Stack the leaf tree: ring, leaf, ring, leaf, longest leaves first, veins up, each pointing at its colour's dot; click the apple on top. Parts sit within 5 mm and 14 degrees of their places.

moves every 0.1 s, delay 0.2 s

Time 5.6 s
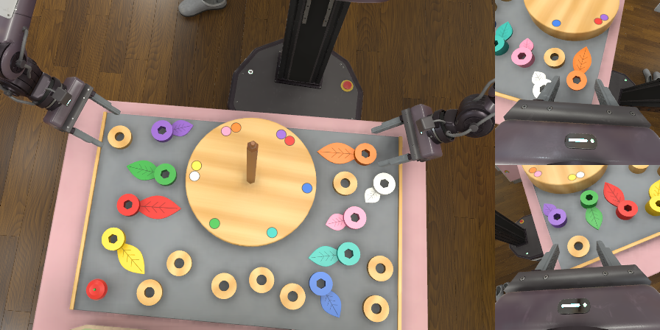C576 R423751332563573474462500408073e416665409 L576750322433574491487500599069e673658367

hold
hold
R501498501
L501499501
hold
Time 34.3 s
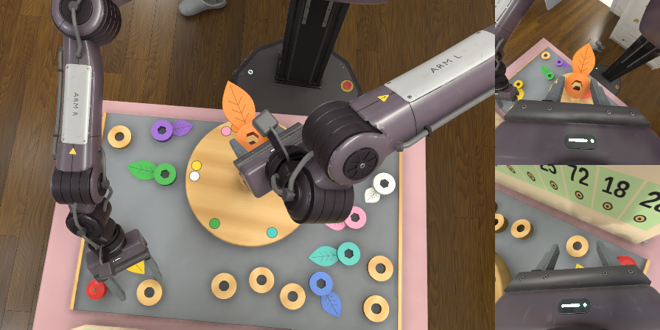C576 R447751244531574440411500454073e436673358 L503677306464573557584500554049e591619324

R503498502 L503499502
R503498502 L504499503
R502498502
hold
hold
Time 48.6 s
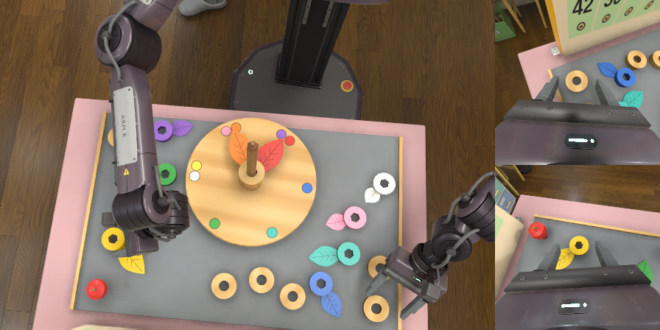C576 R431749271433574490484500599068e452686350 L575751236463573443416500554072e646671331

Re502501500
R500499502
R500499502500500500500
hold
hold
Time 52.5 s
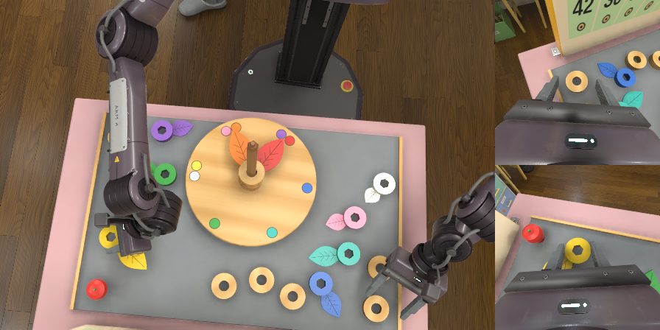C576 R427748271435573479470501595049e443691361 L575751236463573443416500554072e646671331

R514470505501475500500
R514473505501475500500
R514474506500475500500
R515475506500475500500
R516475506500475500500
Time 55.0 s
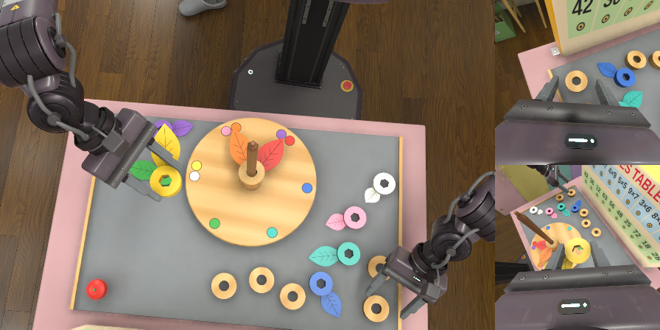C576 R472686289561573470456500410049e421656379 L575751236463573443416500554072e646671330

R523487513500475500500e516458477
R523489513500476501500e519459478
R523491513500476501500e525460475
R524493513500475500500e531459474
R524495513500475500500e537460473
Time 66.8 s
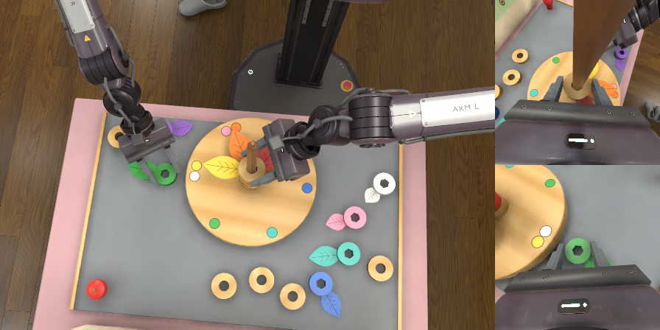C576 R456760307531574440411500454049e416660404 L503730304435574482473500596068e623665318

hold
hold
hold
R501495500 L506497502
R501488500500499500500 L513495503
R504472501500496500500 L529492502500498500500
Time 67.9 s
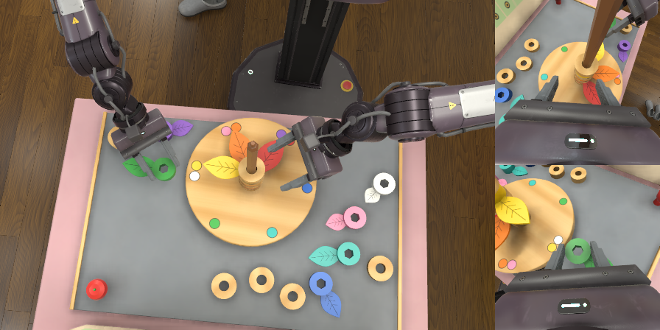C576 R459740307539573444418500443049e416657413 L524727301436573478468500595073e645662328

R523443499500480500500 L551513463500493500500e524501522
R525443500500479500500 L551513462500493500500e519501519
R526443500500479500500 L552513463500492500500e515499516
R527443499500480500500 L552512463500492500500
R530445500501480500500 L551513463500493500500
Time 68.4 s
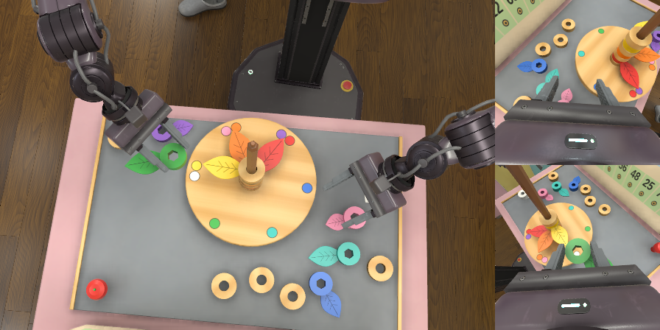C576 R471709306556573461443500418049e415653406 L553733281439573470455500590073e658661340

R532448500501480500500 L548516464500493500500
R536452499500479500500 L539521468499492499500
R541460499500480500500 L529524473499493499500
R543475499500482499500e516478461 L515523483500495500500
R542489499500484499500 L505519491500496500500
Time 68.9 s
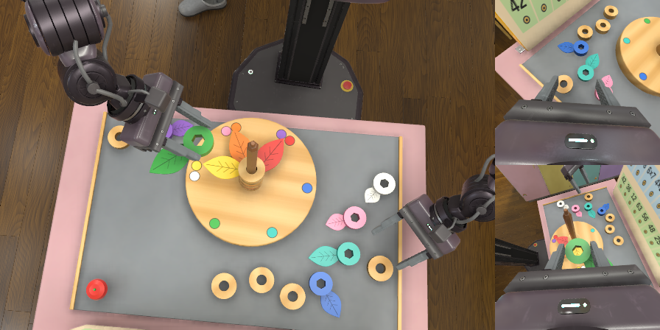C576 R490680305566574488482500402049e420642385 L579745260445574461443500582073e660664343

R533497500499488500500 L500512497
R523500501499493500500 L499505500
R512501501500496499500 L499500501
R505500501
L499499501
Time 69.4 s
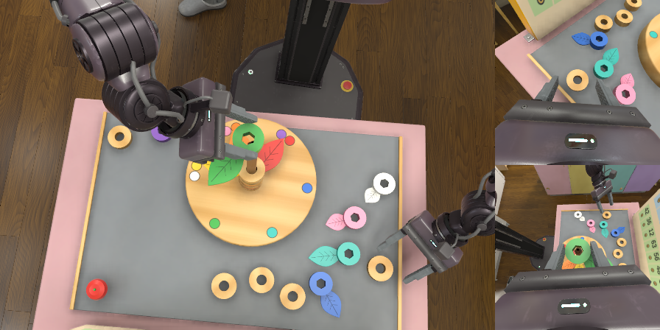C576 R506677304568574501502500400049e426637373 L580751257446574459440500580073e658667341

R500500501
hold
hold
hold
hold
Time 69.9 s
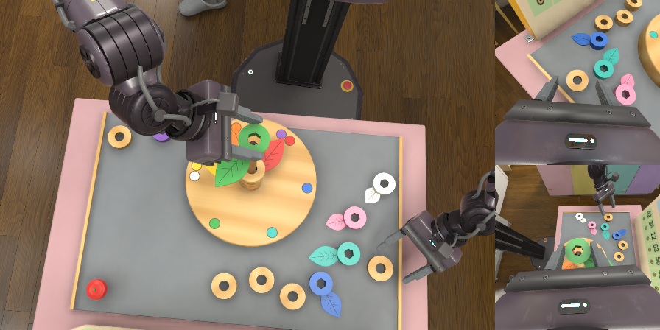C576 R507677304568573502502500400049e426637373 L580751257446574459440500580073e658667341

R499499502 L499499501
L498499502
R499500502
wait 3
R500501502 L498504499
R500503502 L495510497
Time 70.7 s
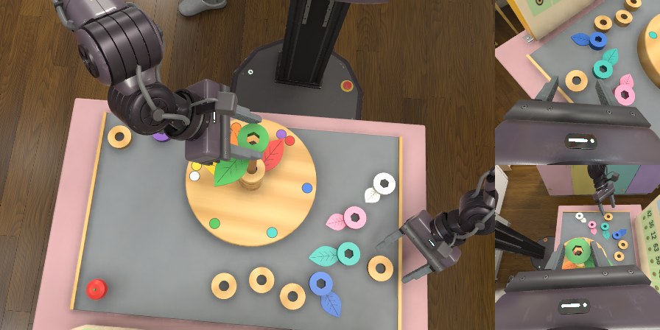C576 R506678304568573502502500400049e426637373 L579751257446574459440500580073e658667341

R500505501 L492516496
R500508501 L491518495e486508488
R500510501 L493516496e487507489
R500511502 L496512498500499500460e491506493
R500513502 L498507500500499500460
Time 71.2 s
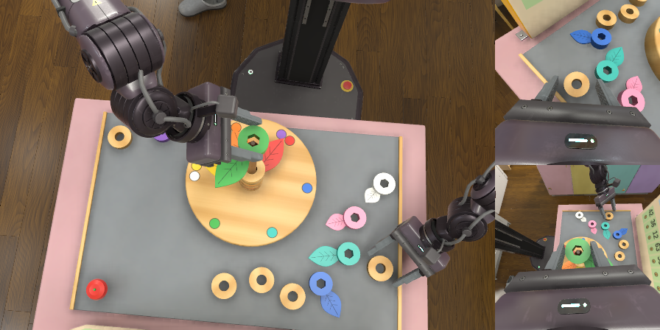C576 R507681304568573502502500400049e425638373 L576759254446574459440500580073e653670336

R500515502 L500502501499500500460
R500520502 L500500501
R500526501 L500500501500500500460
R500533501 L500499501500500500490
R500539501e501509496 L500499501500500500490
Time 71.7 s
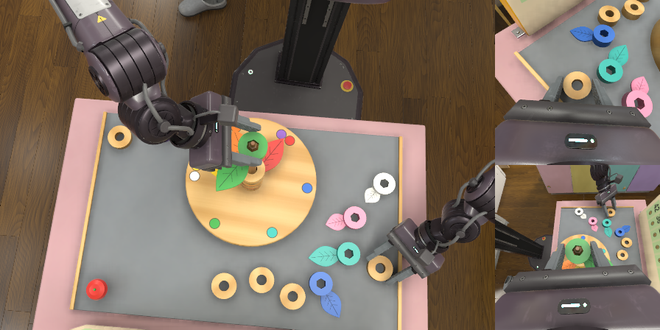C576 R507692305568573502502500400049e424643373 L575761254446573459439500580054e652671336

R500542501 L500499501500500500490
R500543502
R500541502
R500535501
R500527501
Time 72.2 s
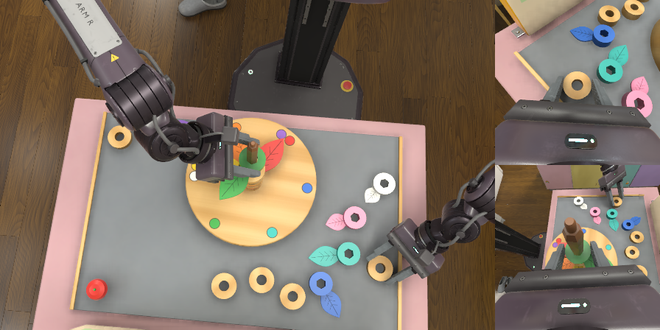C576 R506715305568573502502500400049e424650372 L575761254446574459439500580054e652671336

R500520501
R499514501
R500509501500500501519
R500504501
R500501502
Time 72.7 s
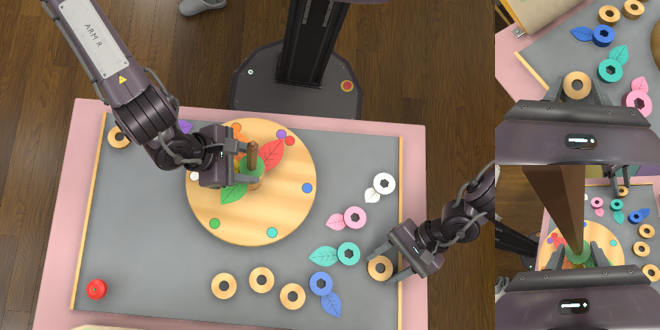C576 R506726304568574502502500400049e425654370 L575761254446574459439500580054e652671336

hold
hold
R500499501
hold
hold
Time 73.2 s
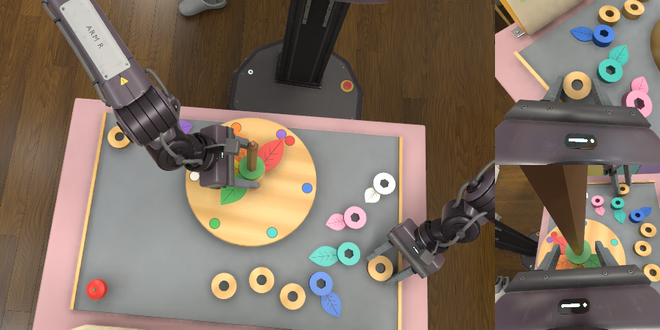C576 R506726305567574502502500400068e425654370 L575761254446574459439500580054e652671336

hold
R496498501 L500495501
R490495501 L499488501
R478490500 L496473503500502500500
R467485498 L493459507500504500500
R465482493e500488503 L487450510500506500500
R471483488 L482447514500507500500
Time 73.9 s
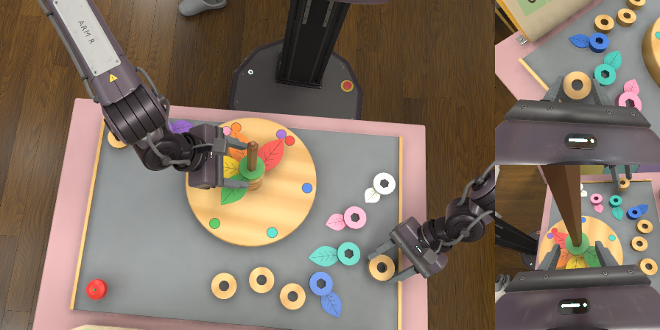C576 R495721303568574502502500400068e423652373 L573748256445573461442500582054e655667337

R484492487 L478446516500508500500
R495503490500500500500 L476448517501509500500e498480496
R501505495 L474450519501510500500e495481492
R502503499e502501495 L472451520500511500500e493483492
R501501502 L471452522500510500500e492485491
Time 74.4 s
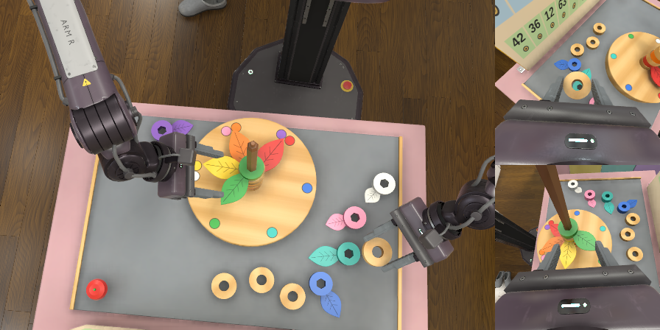C576 R489719298568574502502500400068e425649371 L562722264440574470455500589054e656657338

L470451523500510500500e490483490
L468454524500510500500e486483488
R500500501 L466456524500510500500e482484486
L464458525500510500500e480484485
L463462527500510500500e478484485
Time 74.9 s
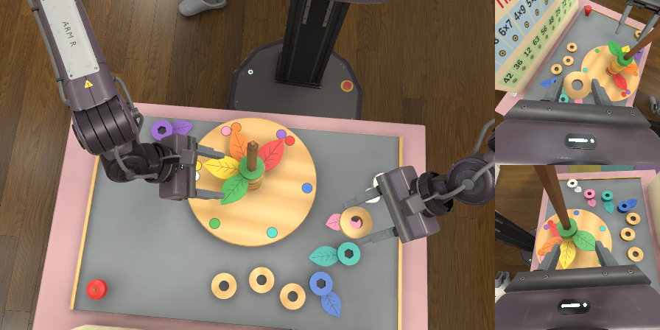C576 R490720298568574502502500400068e425649371 L544696276435574481473500596054e651648333

L460467529500510500500e476483485
L457472531500510501500
L456478532500510501500
L456484532500510500500
L459491530500509500500
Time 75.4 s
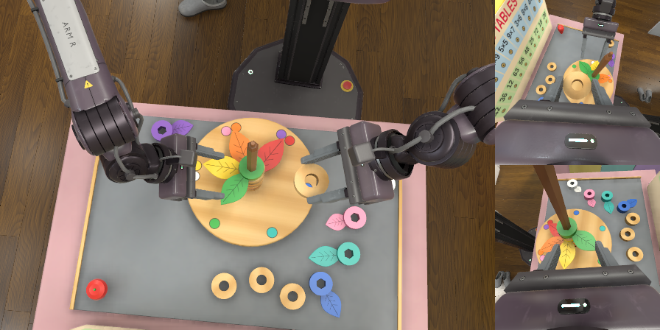C576 R489720298568574502502500400068e425649371 L522680291432574494491500600054e637639325

L464496527500507501500e471493490
L474500521500505501500
L483500514500504500500
L491500508
L497500504500501501500
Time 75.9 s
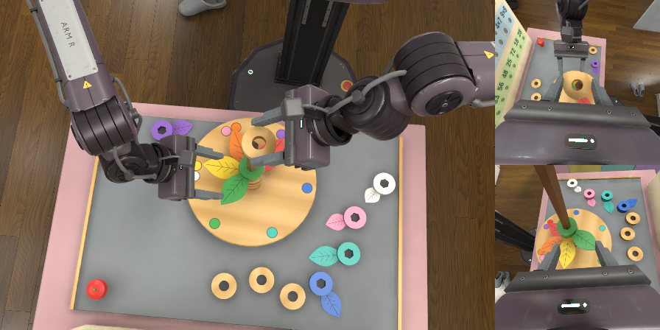C576 R489720298568574502502500400068e425649371 L504678304433574503504500600054e624636320

hold
hold
hold
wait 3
R502499501 L503499501
hold
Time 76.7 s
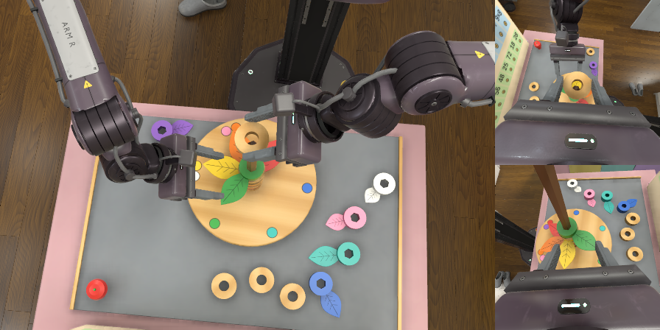C576 R489720298568574502502500400068e425649371 L502678305432573503505500600054e623636320

hold
hold
hold
L501501501
L502504501
L502507501
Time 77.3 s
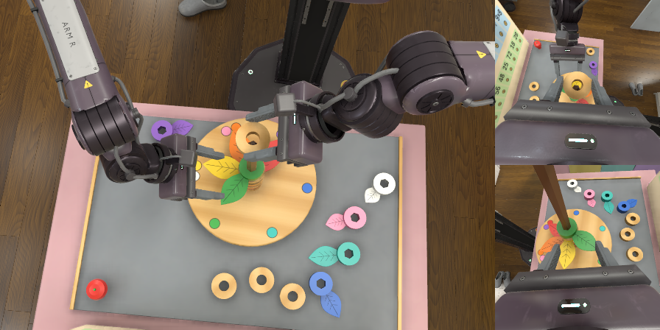C576 R490720298568574502502500400068e425649371 L503678305432573503505500600054e623636320

L502509501
L502512501
L502514501
L501515501
L501518501
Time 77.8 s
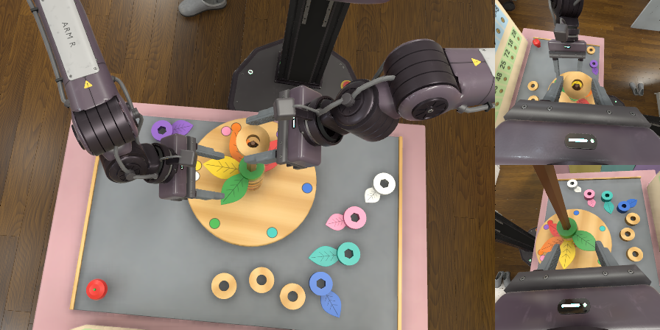C576 R490720298568574502502500400068e425649371 L503683304432573503505500600054e624640319

L501524501
L502530502
L502537501e499515498
L502543501
L501544501
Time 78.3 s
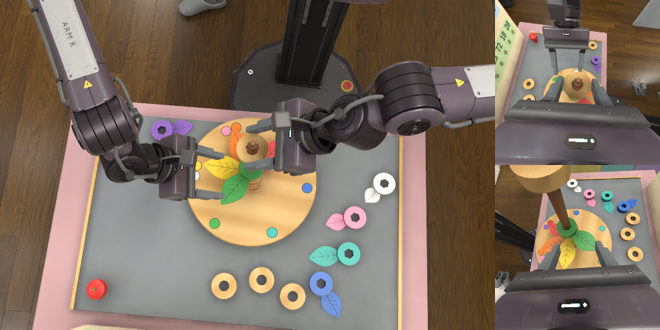C576 R490720298568574502502500400068e425649371 L503699305432573503505500600054e624647318

L501540501
L501532501
L502523501
L502516501
L501509501500500500514
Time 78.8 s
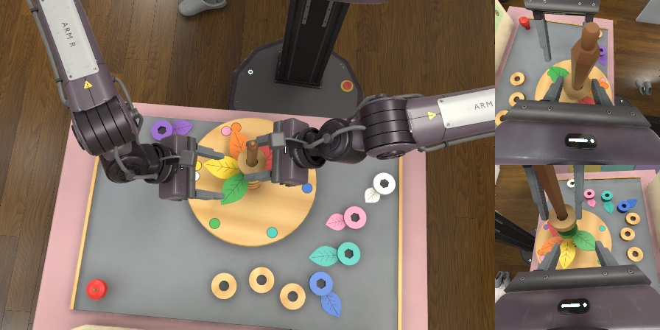C576 R490720298568574502502500400068e425649371 L503718305432573504505500600054e623657317

L501505501
L501502501
hold
hold
hold
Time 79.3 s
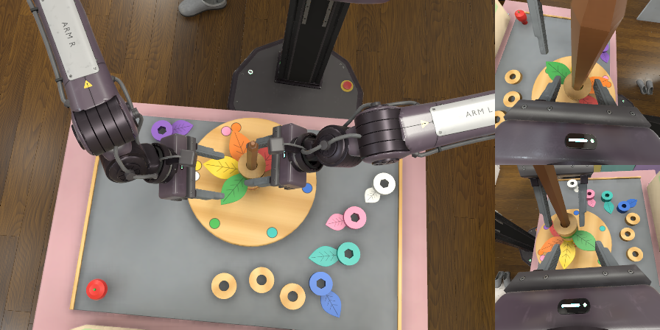C576 R489720298568574502502500400068e425649371 L503723304432573504505500600068e623658317

hold
R506499500 L505498500
R511496498 L512496499e509494503
R514480499500502500500 L526492496
R516460502500504500500 L540489491
R513447505500506500500 L548490485
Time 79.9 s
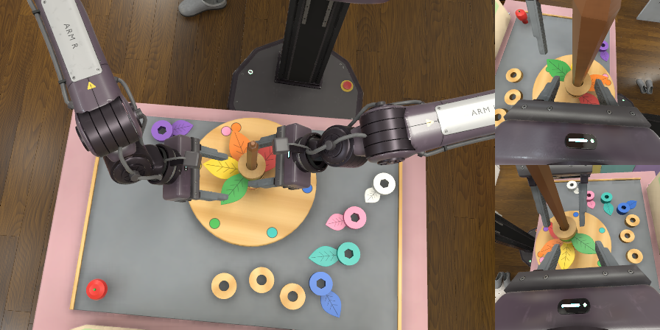C576 R493716297568573501501500400068e425648370 L508721303432573504505500600068e628656319

R509440507499507500500 L551494478
R509439506500508500500 L550499471e526494516
R513441503500509500500e501482505 L548504467
R524447497500511500500 L546506465
R536454492500514499500 L546507465
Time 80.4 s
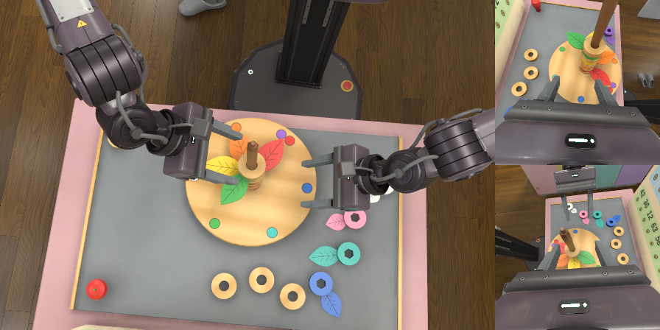C576 R500682299567574489484500401068e423641377 L537720288432573504505500600068e645654328

R548471486500516499500 L546506465
R555488482500518499500 L546506464
R555507479500520499500 L546506464
R551521478499522499500e523500467 L545506465
R545534479499522499500 L543508466
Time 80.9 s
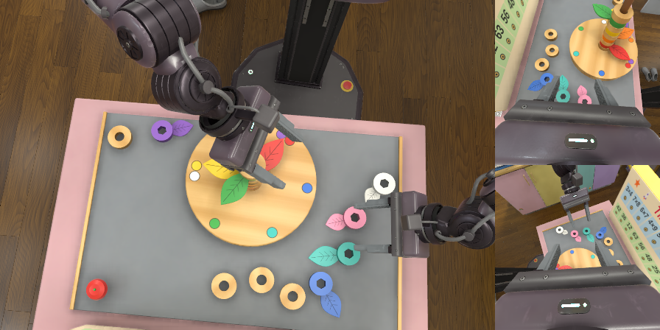C576 R524674291561573470456500410068e430637365 L560723270432573504505500600068e649653331

R539541481499522499500 L541510467e483496487
R532548483500523499500 L534515471499499499500
R527552484500523500500 L525519477
R524554485500522500500e540517468 L512521487
R521555486500522500500 L503519494
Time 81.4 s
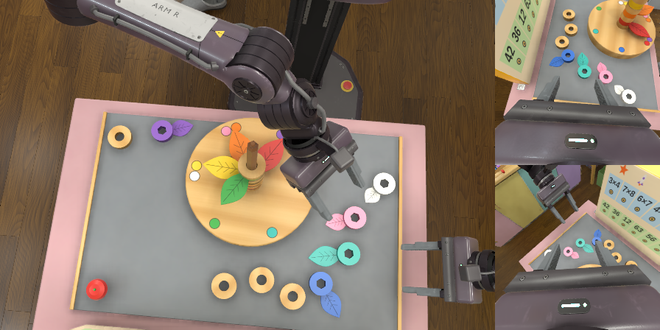C576 R545696280544573447423500436068e447642347 L581730252432573503505500600068e642653326

R518557487500523501500 L499512499
R515559488500523501500e549531477 L498504502
R514558489500522501500e551532483
R511557489500522501500e550536488
R508553490500520501500e547535494
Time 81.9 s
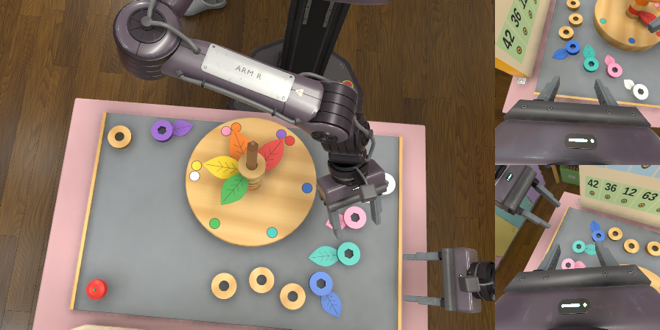C576 R557730271516573434403500477068e472656334 L582736250432573503504500600068e639656324

R504547491500517501500e540531499 L499500502
R501534493500514500500
R499524496500510500500
R498513499500506500500e510518504
R497506500e503513503
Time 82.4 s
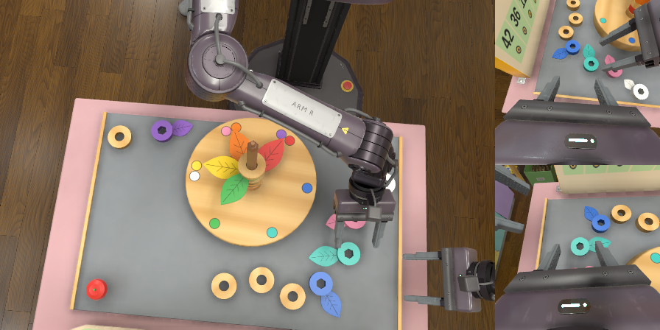C576 R560748266498573432400500503068e491671333 L582737250432574503504500600068e639656324

Re502506501
hold
hold
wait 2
R498499502 L498499502
R497499502 L497498502
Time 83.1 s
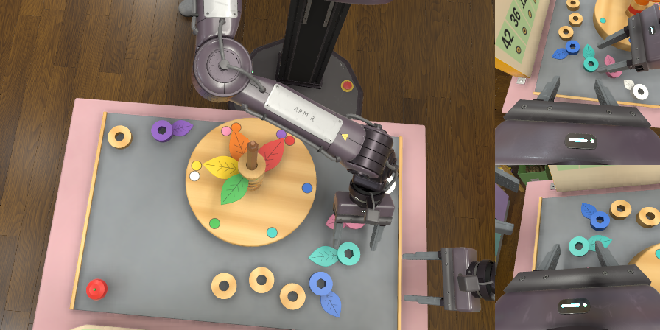C576 R560750266497573432400500505068e491674334 L582736251432574503504500600068e639656324

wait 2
L499499502
hold
R499502500
R499507497
R499513494
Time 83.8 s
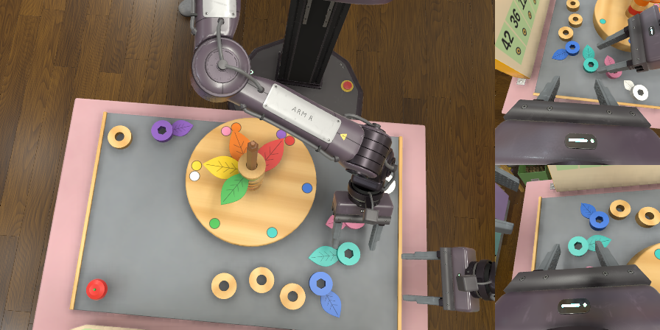C576 R559750266497573432400500505068e490674334 L581736251432574503504500600068e639656324

R499517491
R499517492
R499513495500500500500
R498509498500500500460 L499499502
R499504500500500500460
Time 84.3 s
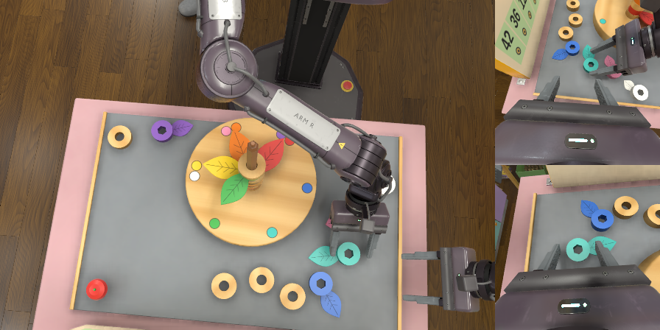C576 R559759262497574432400500505068e494677335 L581736251432574503504500600068e639656324

R499501501500500500460
hold
R499499502500500500460
R499499501500500500490
R500499501500500500490
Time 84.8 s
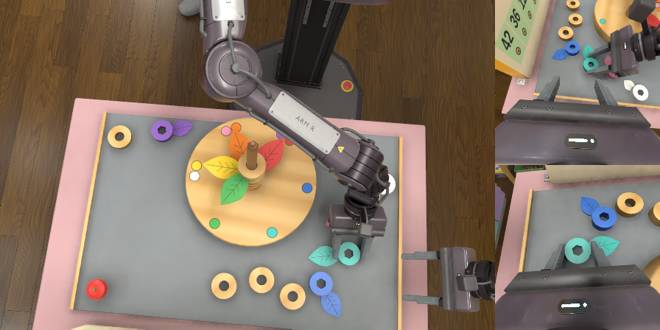C576 R559761261497574432400500505049e494678335 L581736251432574503504500600068e639656324

R500499501500500500490
hold
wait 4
R499494502
R499487502499499500500
R499472501499496500500e491484495
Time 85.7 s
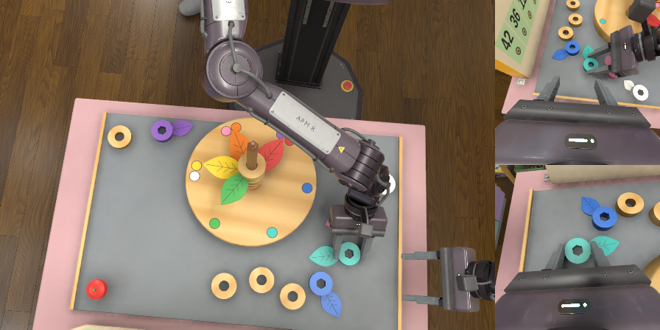C576 R559761261496574433400500505049e494678335 L581736251432574503504500600068e639656324

R500457500500492500500e485474493
R501446500501487500500e479469494
R502441500500484500500e476466496
R502438500500481500500
R502439500500480500500
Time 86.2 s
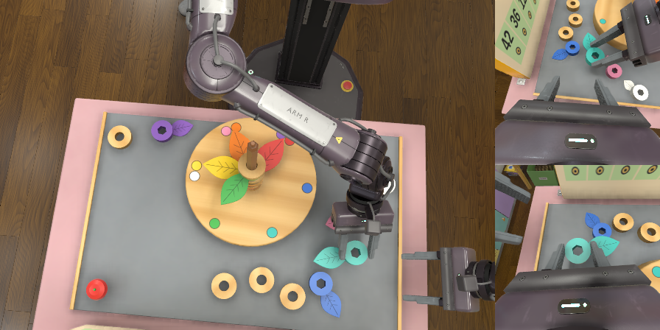C576 R560740261507574433401500489049e484664332 L581736251432573503504500600068e639656324

R502438500500479500500e476469504
R501439501500478500500e478468506
R500439503500477500500e480471507
R497439505500476499500e479475509
R491442509500476499500e478477511
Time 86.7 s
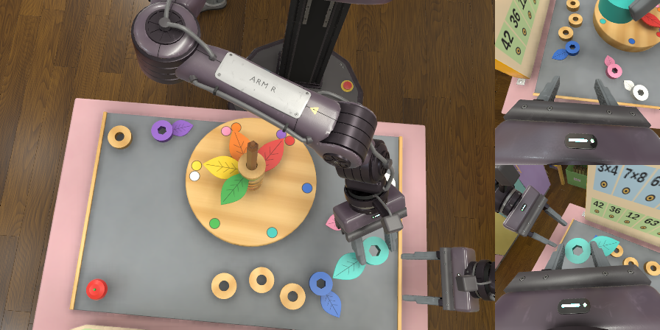C576 R561703261535574442415499448049e470646335 L581736251432573503504500600068e639656324

R484449514500476500500
R476459521500476500500
R468469527501476500500
R460481532501476500500
R456489536500475500500
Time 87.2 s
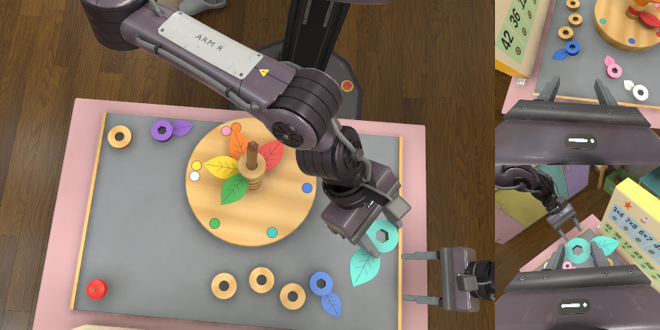C576 R553679268556573461443499418049e454637343 L581736251432573503504500600068e639656324

R453496538500475500500e468499525
R451499539501476500500
R451502540501477500500
R452505539501477501500
R456505535501479501500
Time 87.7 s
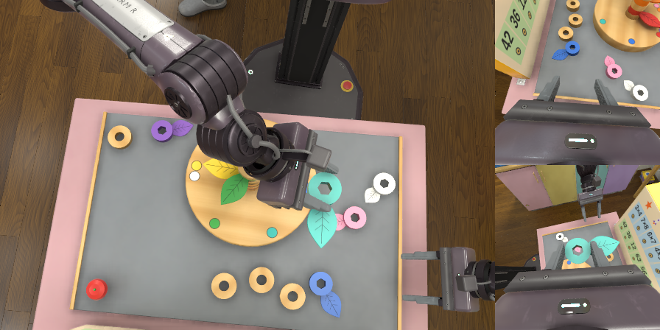C576 R528675287567573490486499401049e436637358 L581736251432574503504500600068e639656324

R462506531501483500500
R471505524501487500500e496491510
R480504517501491501500e501487506
R489503510501495501500e503489502
R495502505e503493500
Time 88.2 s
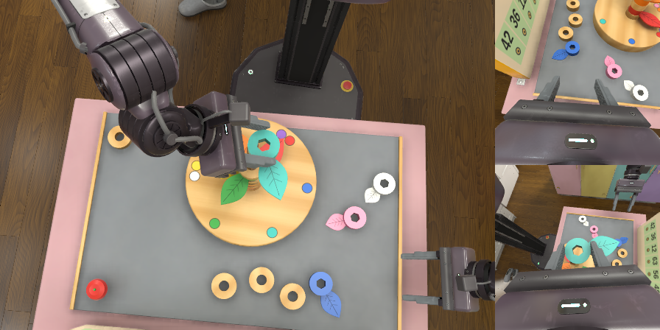C576 R508676303567573512518499402049e431633367 L581736251432574503504500600068e639656324

R498501502500499501500
hold
hold
hold
hold
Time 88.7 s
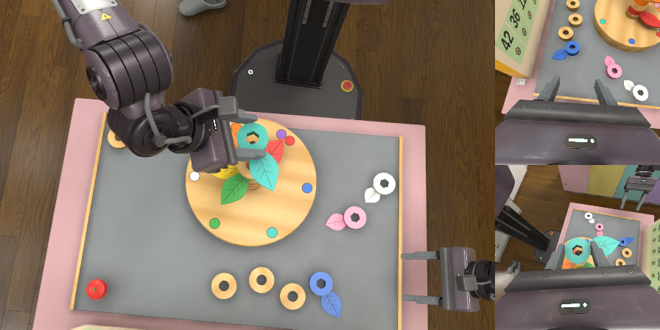C576 R506677305566574515522500402049e431631367 L581736251432574503504500600068e639656324

R501500502
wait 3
R500501501 L496500501
R500503501 L489501500
R500507502 L474504498
R500509502 L460507496
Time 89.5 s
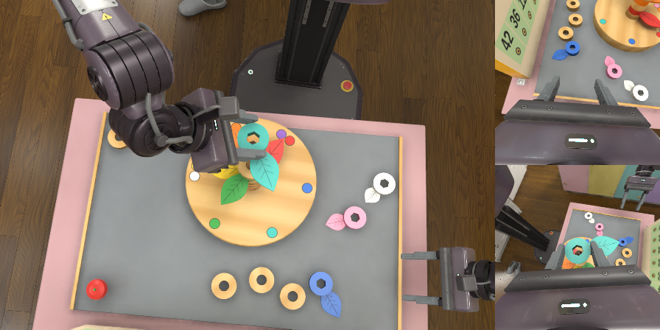C576 R506678305566574515522500402049e431631367 L580737251432574503504500600068e638657323

R500511501 L450509496
R499513501 L448510495
R499514502 L453513496
R500516502 L462517498
R501522501 L476518500
